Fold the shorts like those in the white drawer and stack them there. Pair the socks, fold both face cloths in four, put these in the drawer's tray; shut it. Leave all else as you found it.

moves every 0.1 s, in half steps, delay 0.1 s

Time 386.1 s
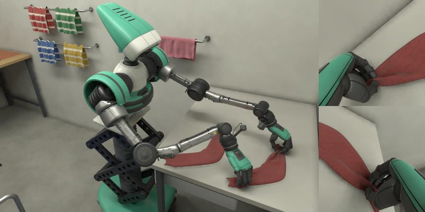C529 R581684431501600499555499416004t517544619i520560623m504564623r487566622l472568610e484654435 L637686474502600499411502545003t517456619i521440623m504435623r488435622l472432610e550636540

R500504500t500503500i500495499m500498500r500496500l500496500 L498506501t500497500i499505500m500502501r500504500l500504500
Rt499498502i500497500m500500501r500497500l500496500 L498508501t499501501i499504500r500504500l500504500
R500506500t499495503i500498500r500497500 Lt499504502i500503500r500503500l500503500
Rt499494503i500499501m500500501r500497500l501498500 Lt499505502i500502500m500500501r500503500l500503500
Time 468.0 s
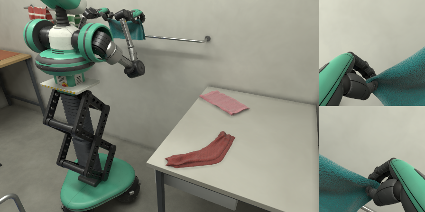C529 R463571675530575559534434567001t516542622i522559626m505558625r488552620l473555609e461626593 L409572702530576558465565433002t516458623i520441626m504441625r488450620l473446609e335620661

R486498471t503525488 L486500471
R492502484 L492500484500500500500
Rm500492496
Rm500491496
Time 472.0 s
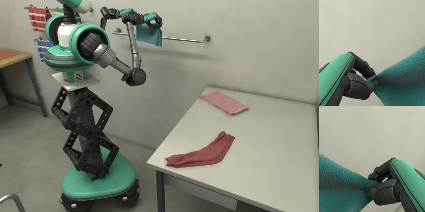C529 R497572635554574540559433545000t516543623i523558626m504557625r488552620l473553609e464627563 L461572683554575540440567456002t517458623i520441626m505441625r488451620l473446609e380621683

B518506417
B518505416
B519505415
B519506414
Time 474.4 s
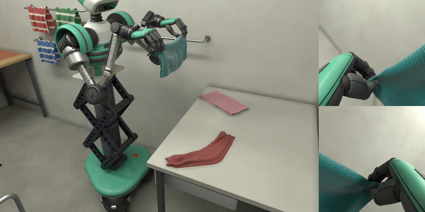C529 R501572515559574468566433465000t514542623i522557625m505558626r488552620l473553609e422627515 L530572568559574468435567536001t518458623i520440626m504443624r488451620l473446609e495621641

hold
hold
hold
hold
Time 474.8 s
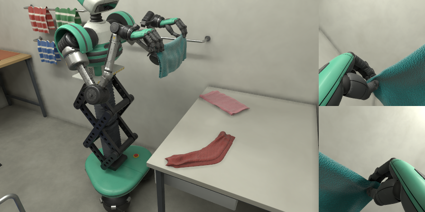C529 R501572515559574468566433465000t513542623i521557626m504557626r488552620l473553609e422627515 L530572568559574468435567536001t518458623i520440626m504443624r488451620l473446609e495621641

hold
hold
R500506500e503510505 L500506500e496512493
R500520500e507526510 L500520500e490532485
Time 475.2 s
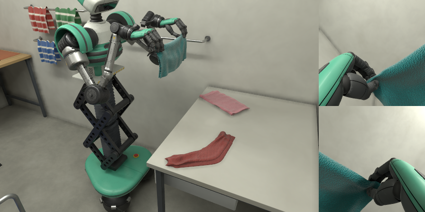C529 R501572515559574468566433465000t513542623i521557626m504557626r488552620l473553609e422627515 L530572568559574468435567536001t518458623i520440626m504443624r488451620l473446609e495622641

R502538499e511544512 L502536499e489550476
R502548499501500502500e511554512 L502548499e489562476
R504558498e507560512 L502556499e485566481
R502552499e506556511 L502552499500500500500e489562483
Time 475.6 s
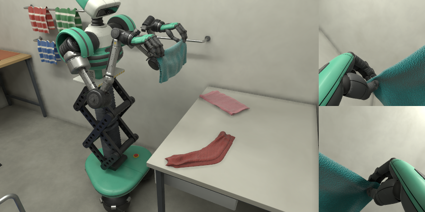C529 R501581515558575468566434465000t513542623i521557626m504557625r488552620l473553609e423638518 L530582567558575468434566536001t518458623i520440626m504443624r488451620l473446609e492635637

R500542500e510550506 L500542500e497552481
R498536501e515544503 L498536501e501548481
R498538501e515546503 L498538501e500548479
R499540498e516548505 L500540500e499550478
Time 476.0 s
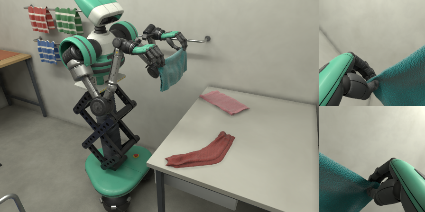C529 R501590515558575468566434465000t513542623i521557626m504557625r488552620l473553609e425646519 L530590567558575468434566536001t518458623i520440626m504443624r488451620l473446609e491644634

R499540498e519548506 L500538500e498552476
R498534501e523544506 L498534501e500548470
R496522502e534536504 L496522502e504540466
R496506502e526518506 L496506502e500522470
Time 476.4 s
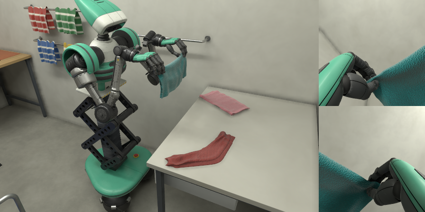C529 R501599515558575468566434465000t513542623i521557626m504557625r488552620l473553609e431658520 L530600567558575468434566536001t518458623i520440626m504443624r488451620l473446609e491657627

Re509504504 Le497506486
R496496502499500498500
hold
hold
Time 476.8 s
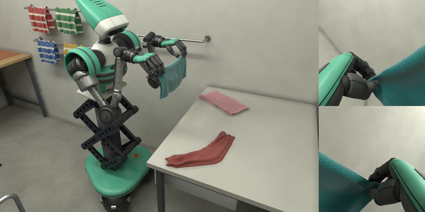C529 R501599515559574468566433465000t513542623i521557626m504557625r488552620l473553609e432659521 L530599568558575468434566536001t518458623i520440626m504443624r488451620l473446609e491657625

hold
hold
hold
hold
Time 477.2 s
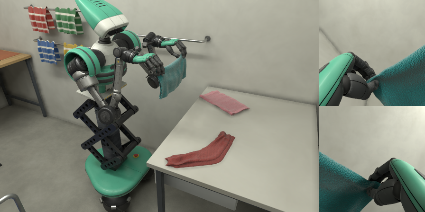C529 R501599515559574468566433465000t513542623i521557626m504557625r488552620l473553609e432659521 L530600568558575468434566536001t518458623i520440626m504443624r488451620l473446609e491657625

hold
hold
hold
hold
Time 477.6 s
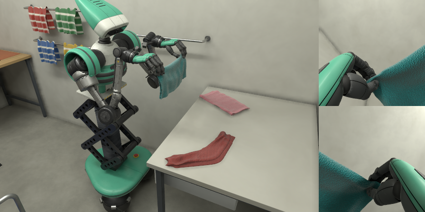C529 R500599515559574468566433465000t513542623i521557626m504557625r488552620l473553609e432659521 L530600568558575468434566536001t518458623i520440626m504443624r488451620l473446609e491657625

hold
hold
hold
hold
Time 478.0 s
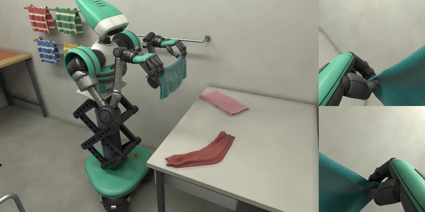C529 R500599515559574468566433465000t513542623i521557626m504557625r488552620l473553609e432659521 L530600568558575468434566536001t518458623i520440626m504443624r488451620l473446609e491657625

hold
hold
R503500501 L501500502
R516504505501500502500e501494486 L514506504e512500518
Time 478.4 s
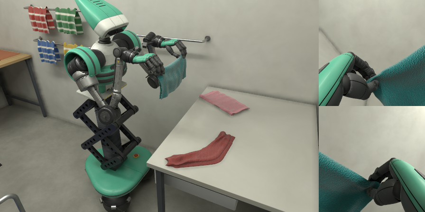C529 R500599515559574468566433465000t513542623i521557626m504557625r488552620l473553609e432659521 L530600568558575468434566536001t518458623i520440626m504443624r488451620l473446609e491657625

R532510508502500504500e500486470 L531512506501500502500e523496538
R550518509503500505500e498480462 L549520510503500505500e532490555
R560524511503500505500e503482476 L559526512504500507500e524492553
R563528511503500505500e507486487 L563530511504500507500e508502541
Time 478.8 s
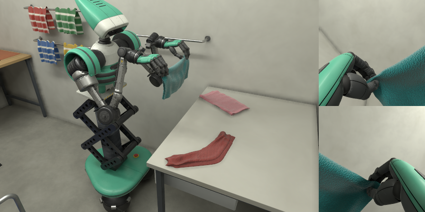C529 R507601516557576469567435464000t513542623i521557626m504557625r488552620l473553609e432656516 L536602569557576469433565536001t518458623i520440626m504443624r488451620l473446609e495656632

R560528511503498505500e508484485 L560530511503500505500
R558530507505498504500e510486490 L558532507503498505500
R557534505506500506500e513492502 L556534504503498505500
R556536504504500507500e513492502 L554534503504500507500
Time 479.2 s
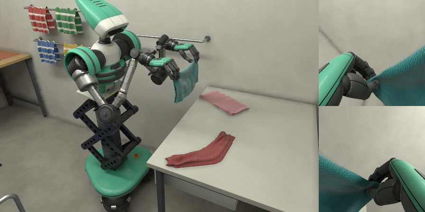C529 R521609518553580471571440462000t513542623i521557626m504557625r488552620l473553609e435653513 L550610571553580472430560538001t518458623i520440626m504443624r488451620l473446609e496657640

R554534503503498505500e508484489 L552534504504500507500
R550536500503498505500e506488490 L550538500503500505500
R548536497503500505500e510492501 L548538497503500505500i500519492
R547538495506500506500 L546538493503500505500
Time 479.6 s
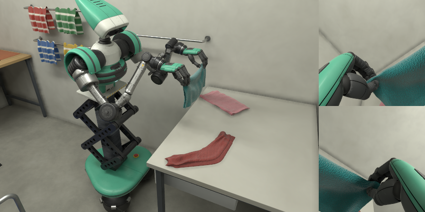C529 R533617518549583473574444461000t513542623i521557625m504557625r488552620l473553609e437650512 L561618572549583474427556539001t518458623i520440626m504443624r488451620l473446609e496657642

R545540494506500506500 L545538491503498505500
R542540489503498505500e503488489 L542540489504498507500
R540540485503498505500e501482481 L540540485504500507500
R539542479503500505500e504488491 L540542481503500505500
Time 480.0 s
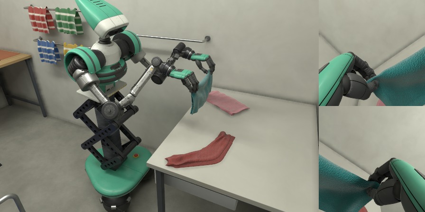C529 R541624517545586476576449460000t513542623i521557625m504557625r488552620l473553609e438649513 L570626570545586476424551540001t518458623i519441626m504443624r488451620l473446609e496657641

R541546480504500507500 L540546478503500505500t501474487
R541550480504500507500 L542548477503500505500
R541550480503500505500e507488496 L542548477503500505500
R537552480503500505500e505482488 L537550480504500507500
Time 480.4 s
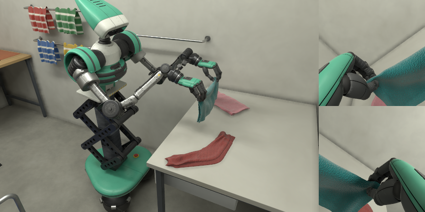C529 R550634512540589478578454458000t513542623i521557625m504557625r488552620l473553609e440647512 L578636566541588478422547541001t518458623i519441626m504443624r488451620l473446609e497656639

R529552482503500505500e505488493 L530552484504500507500
R518552491503500505500 L518552491
R505552497 L505552497501500502500
R488554507499498498500 L488552507499500498500
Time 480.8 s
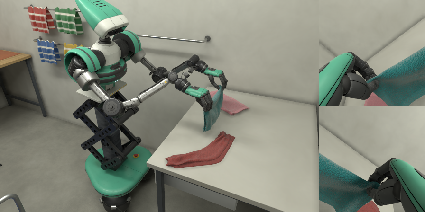C529 R557646509536591480580458457000t513542623i521557625m504557625r488552620l473553609e442645511 L585647562537591480420542543001t518458623i519441626m504443624r488451620l473446609e497655637

R472554515497498495500e462544509 L472554515497500495500
R463552520498500492500 L463552520496500493500
R460548519495502491500 L461550521495500491500
R460546522494500489500 L461548521494500489500
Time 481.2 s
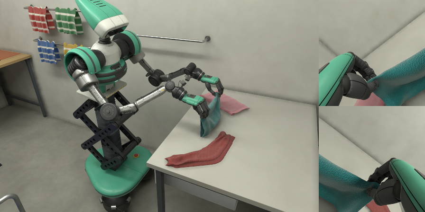C529 R552657511539590480579456458000t513542623i521557625m504557625r488552620l473553609e434653513 L580659565540589479421545542001t518458623i519441626m504443624r488451620l473446609e490662642

R458546523493500488500 L459548520493500488500
R456544524493500488500 L457544521493500488500
R456542524493500488500 L456544524492500489500
R454542525492500486500 L456542524491500487500
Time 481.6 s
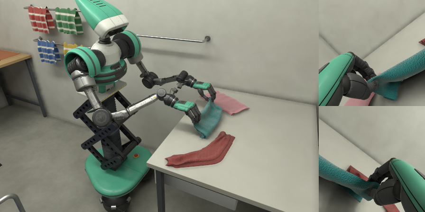C529 R544667516547585475575447460000t513542623i521557625m504557625r488552620l473553609e422661514 L572669569547584475426554540001t518458623i519440626m504443624r488451620l473446609e478669651

R454544525491500484500 L456544524491500484500
R454542525491500482500 L456544524491500482500
R456540524491500482500e445520512 L456542524491498482500
R464536522492500486500 L463536520492498486500e434508513
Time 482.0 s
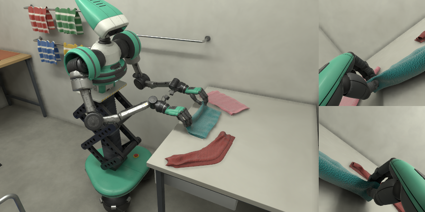C529 R535676521556577470568436464000t513542623i521557626m504557626r488552620l473553609e409667517 L563678574557577470432564536001t518458623i519440626m504443625r488451620l473446609e461674657

R475528516494500489500l500499500 L473528512494500489500e459502513
R486516508 L488516507
R495506503
R500498500500500500500
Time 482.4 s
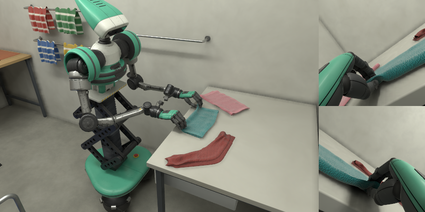C529 R529682524562571467563430466000t513543623i521557626m504557626r488552620l473552609e402669519 L557684577563571467438571533001t518457623i519440626m504443625r488451620l473446609e451675659

hold
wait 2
R501500497
hold
R499500498
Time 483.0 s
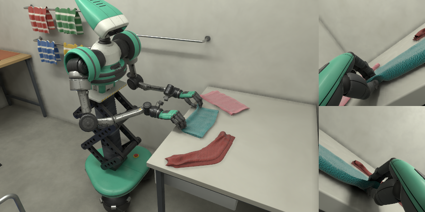C529 R529682524562571467563430466000t513543623i521557626m504557626r488552620l473552609e402669519 L557684577563571467438571533001t518457623i519440626m504443625r488451620l473446609e451675659

hold
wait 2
R500498500t505524489i499484494m500491496l500501500 L498498501t501478489i501519493
Rt504512495i500491496m500495497r500503501l499504500 Lt499489496i501511496m500503499r499495501l499497500e504498507
R498496501t502496500i500500499m500502499r499508502l500508500 L498496501t497504501i501502499m500498500r499490501l500494500
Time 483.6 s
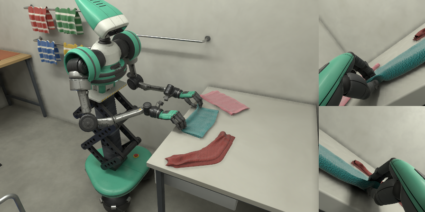C529 R529682523562571467563430466000t513543623i521557626m504557626r488552620l473552609e402669519 L557684577563571467438571533001t518457623i519440626m504443625r488451620l473446609e451675659

R496496502t502493502i500501500m500501500r499506502l500506500 L498494501t497508501i501501499m500498500r499490501l500494500
R496496502t502487502i500506500m500506500r500509501l500509500 L496494502t496515501i501495499m500492500r500490500l500492500
R496494502t502491501i500504500m500503500r500503500l500505500 L496496502t497509501i501498500m500497501r500496500l500496500
Rt501491500i500508500m500507500r500507500l500508500 L496496502t499508500i500494500m500494500r500493500l500493500
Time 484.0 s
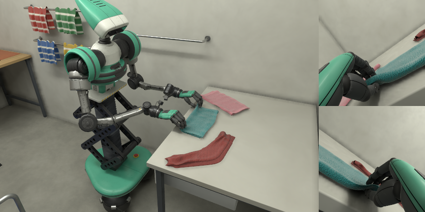C529 R528681524562571467563430466010t515535624i521559626m504560625r487560622l473561609e402669519 L557683577563571467438571533012t516466624i521439625m504439625r487440621l473438609e451675660

R498496501t500499500i500501500m500501500r500501500l500502500 L496496502t500502500i500497500m500498500r500496501l500496500
R498496501497500499500t500495500i500505500m500506500r500506500l500506500 L498496501t501506500i500492500m500493500r500491500l500491500
Rt500494500i500506500m500507500r500507500l500507500 L498496501i500494500m500494500
R498498501m500506500
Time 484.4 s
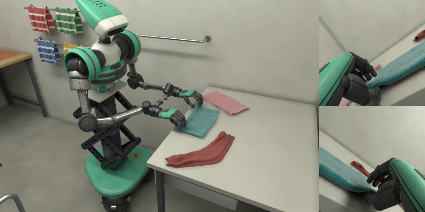C529 R528680524562571467562429467022t515528625i521565625m504565625r487565622l473567609e402669519 L556682578563571467438571533025t515473624i521433625m504433625r487433622l473431609e451675661

Lt500502500
hold
hold
hold
R484498509503498501500t500498500i500502500m500502500r500502500l500502500 L493500504t500502500i500499500m500499500l500499500
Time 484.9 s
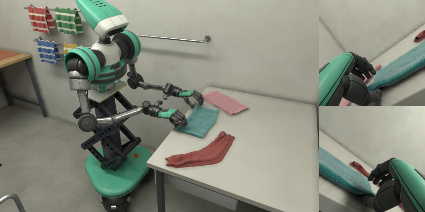C529 R528680524563570466562429467034t515523624i521571626m504571625r487572622l473573609e401669519 L556682578563571467438571533033t515477624i521429625m504429625r487428621l473426609e451675661

R468492517 L486498508t500503500i500498500m500498500r500498500l500498500
R456474524t500497500i500503500m500503500r500503500l500503500 L481498510t500504500
R453458523502500504500 L477496512t500504500
R470452507506494511500t500497500i500502500m500502500r500502500l500502500 L477494512t500504500m500499500
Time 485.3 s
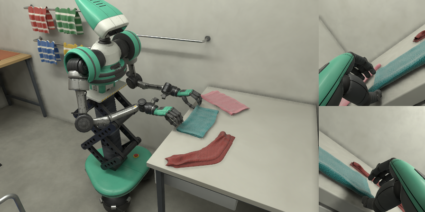C529 R519675529562572468564430467039t515520624i521574626m504574625r487575622l473576609e395669518 L552681580563571467438571533037t515479624i521427625m504427625r487426621l473425609e447675663

R489454488507488517500i500502500m500502500r500502500l500502500e505476454 L479490511i500499500r500499500l499499500
R497454470507484521500t500498500i500502500m500502500r500502500l500502500 L481484510501498502500t500500501
R497456456508482523500t500498500i500502500m500502500r500502500l500502500 L480478509t500499500m500499500
R493458449510482522500t500498500i500502500m500502500r500502500l500502500 L483474507501500502500t500499500l500499500
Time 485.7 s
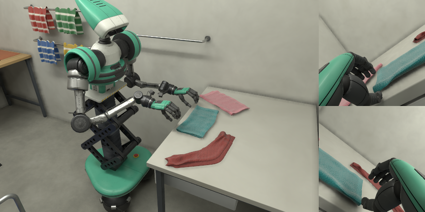C529 R517667525555580477575440470043t515518624i521576626m504576626r487577622l473578609e396665510 L548679582562571468437570533040t515482625i521426625m504426625r487425621l472424609e445674665

R493464445510482522500t500498500i500502500m500502500l500502500 L487476509
R493472445508480523500t500497500i500502500m500502500r500502500l500502500 L491478509
R495478444508480523500i500502500m500502500r500502500l500502500 L495478512499498498500
R497486447507480521500t500498500i500502500r500502500l500502500 L499476514e504494516
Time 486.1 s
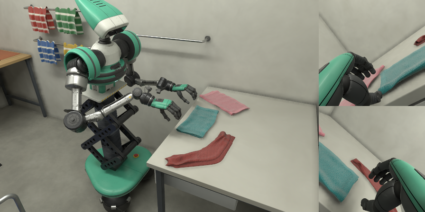C529 R515661514543589488587455479048t515515624i521578626m504579626r487579622l473581609e396654496 L546674583562571468437570533040t515481624i521426625m504426625r487425621l472423609e444673668

R497490452503478519500t500498500i500502500m500502500r500502500l500502500 L500474516
R498494454501476518500 L501474518499498498500
R499494453499476519500t500498500i500502500m500502500r500502500l500502500 L502476520
R501496452499476519500l500501500 L503476519499498498500
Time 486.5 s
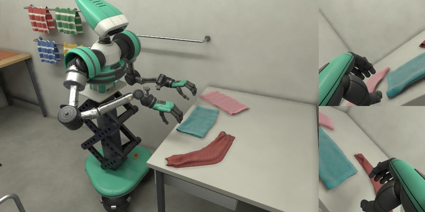C529 R514659502530595496595470496053t515513624i521581626m504581626r487581622l472584609e396640486 L546668588564570468437571531040t515481624i521426625m504425625r487425621l472423609e445672673

R501496452500476516500r500502500l500501500 L505474518
R503496451500476516500t500499500i500501500m500501500 L506476515499500498500
R504496448499476519500t500498500i500502500m500502500l500501500 L505476513498500496500
R505498450499476519500r500501500l500501500 L506476515
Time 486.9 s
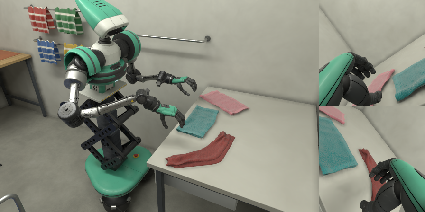C529 R514658493519598499598481511055t515512624i521582626m504582626r487583622l472585609e399635484 L547663591565569468438572531040t515481624i521426625m504425625r487425621l472423609e447671675

R506500449499476519500r500502500l500502500 L508476514499500498500
R506500449498476517500 L507474512498500496500
R506498449500476516500t500499500i500501500m500501500 L507474512
R506500456499480514500 L504480512499500498500
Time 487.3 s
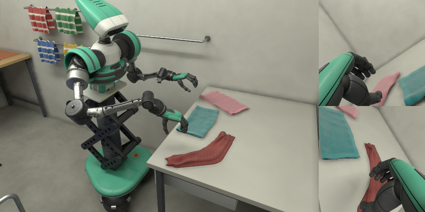C529 R515657482506600501596494529058t515510624i521583626m504583626r487585622l472587609e408632484 L548658593566567467439574530040t515481624i521426625m504425625r487425621l472423609e448670678

R506500469499484510500 L505484509
R503500485498492505500
R500498496
L498498501
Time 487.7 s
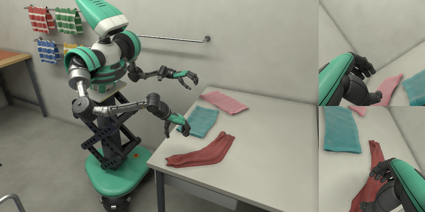C529 R516657476500600501593500538059t515510624i521584626m504584625r487585622l472587609e416629485 L549655595566567467440574530040t515481624i521426625m504425625r487425621l472423609e450669679

hold
hold
B505499503
B513497508
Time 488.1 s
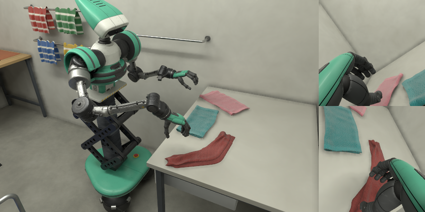C529 R516657476500600501593500537059t515510624i521584626m504584625r487585622l472587609e416629484 L549655595567567467440574530040t515481624i521426625m504425625r487425621l472423609e450669679

B522496513
B529495517
B534494520
B535493522
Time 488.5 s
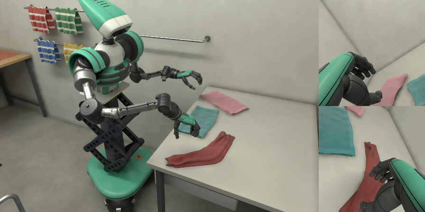C529 R532657474500600501591500542059t515510624i521584626m504584625r487585622l472587609e432629477 L559655594568567470438574527040t515481624i521426625m504425625r487425621l472423609e456669674

B534493522
B531494520
B526495516
R498498501 B518497511
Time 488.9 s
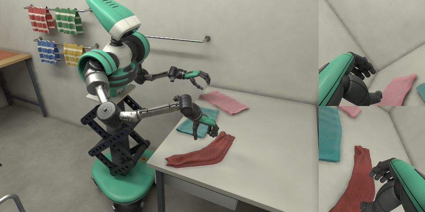C529 R549657473500600501588500547059t515510624i521584626m504584625r487585622l472587609e446629472 L569655594570567474437574523040t515481624i521426625m504425625r487425621l472423609e461669669

B509499505
hold
hold
hold
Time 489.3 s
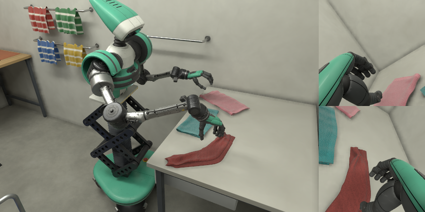C529 R553657473500600500588500548059t515510624i521584626m504584625r487585622l472587609e453629469 L571655595570567475437574522040t515481624i521426625m504425625r487425621l472423609e464669667

hold
hold
hold
hold
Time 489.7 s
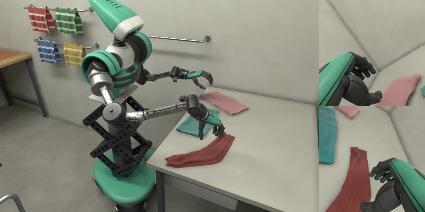C529 R553657473500600501588500548059t515510624i521584626m504584625r487585622l472587609e453629469 L572655595570567475437574522040t515481624i521426625m504425625r487425621l472423609e464669667

R498510501
R500524500t500499500
R504538499
R504544499i500501500m500501500r500501500l500501500
